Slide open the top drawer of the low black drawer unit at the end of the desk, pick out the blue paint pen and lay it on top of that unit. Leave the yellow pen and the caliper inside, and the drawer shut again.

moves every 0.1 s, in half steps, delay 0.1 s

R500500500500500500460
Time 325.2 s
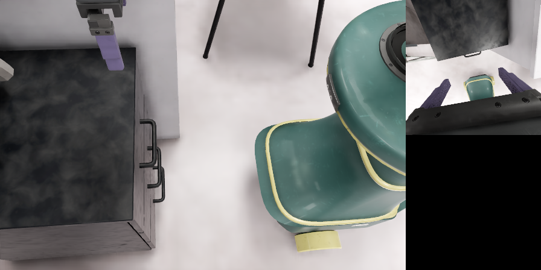C565 R475592330500600500492500600110e540490328

R502506498500504502460
R504518496500510506460
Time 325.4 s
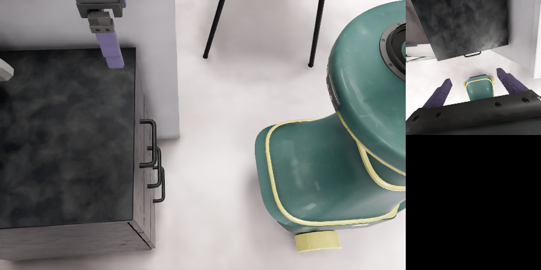C565 R474592330500600500493500600091e540490328

R508534494499518510460
R512548493501526516469
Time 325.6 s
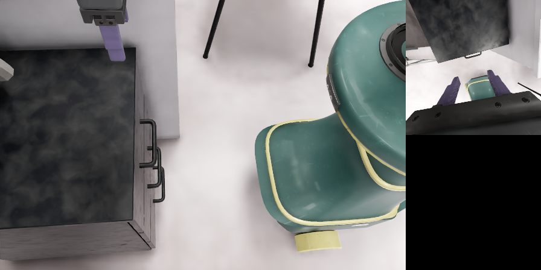C565 R475596330496600500500500600042e541490327

R513556491501530518500
R513558489499532520500
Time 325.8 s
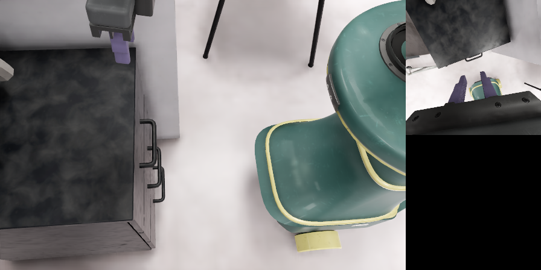C565 R477600329491600501509500600032e541490326

R511560489499532520500
R513558491501532520500
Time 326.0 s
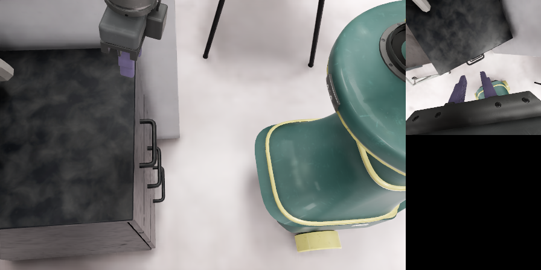C565 R478607328484599502521502598032e540491324

R511558491501532520500
R509558490499534520500
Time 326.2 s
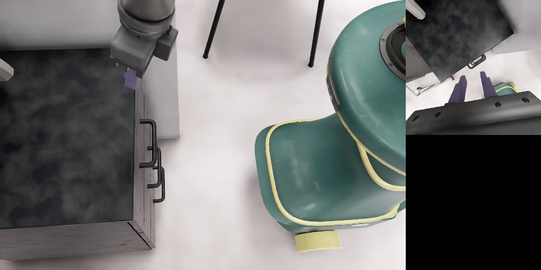C565 R479615326475597505535504594032e537493319

R509558490499532518500
R508556492501532518500
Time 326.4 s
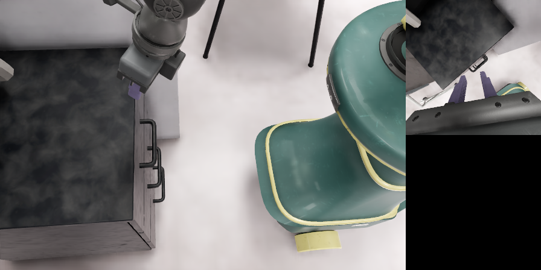C565 R480622325469595508546507588032e534496315

R508556492501532520500
R509556490501532520500
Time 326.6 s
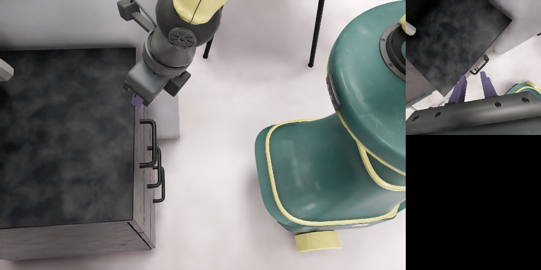C565 R481628324464592513556511582032e530501311

R508558492501532520500
R506556492501532520500
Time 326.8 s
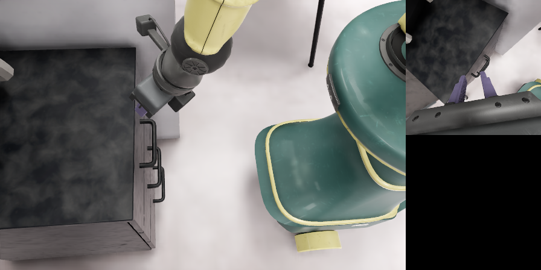C565 R482633324460590516563514576032e528503309

R506556492499532520500
R505556490499532520500
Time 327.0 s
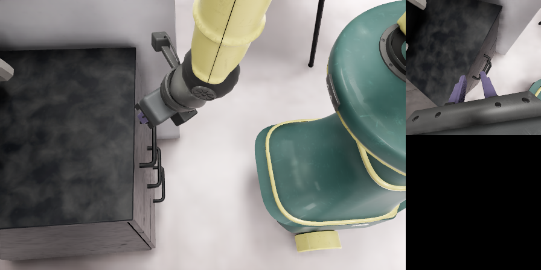C565 R482639323455587522571519568032e524509304

R504556492501532518500
R505556490501532518500
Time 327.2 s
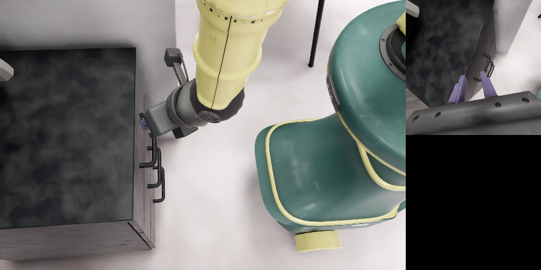C565 R483647322452583529578526556032e518520297

R504556492499532520500
R502558492499532520500
